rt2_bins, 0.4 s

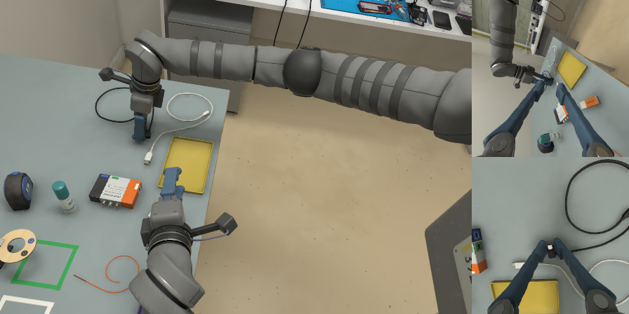R 702 -409 817, 17 3 -98, 19 -98 0, 14. L 534 -192 944, 26 -90 -36, -24 30 -92, 27. Camera 400 174 1500, 4 -64 -77, -97 -20 11

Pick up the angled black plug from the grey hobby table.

0 119 136 154 137 132 97 242 128 128 128 128 128 128 199
